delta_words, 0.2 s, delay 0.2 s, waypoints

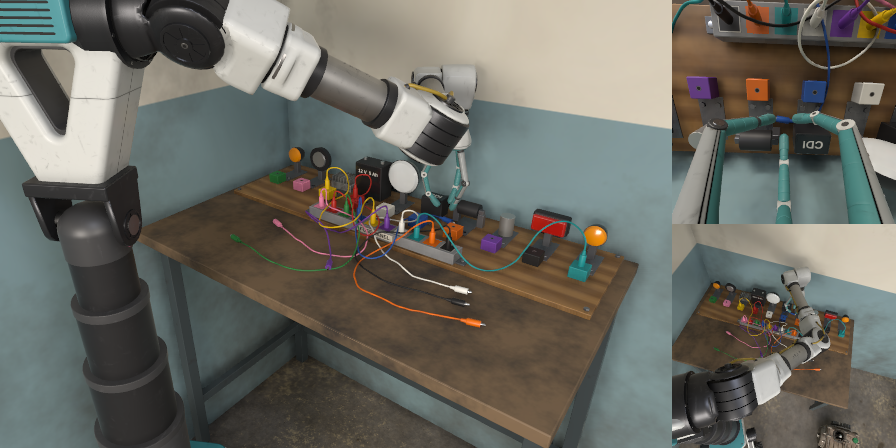R 266 538 1159, 0 100 0, -40 0 92, 30, tips 0 -21 200, 18 11 200, -18 11 199. Base. Camera 608, -1 46 89, 100 1 0

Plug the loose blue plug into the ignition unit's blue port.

R down 19 away 3 tipaway 0 open 1t500500500i500499500m500500500 B500501500
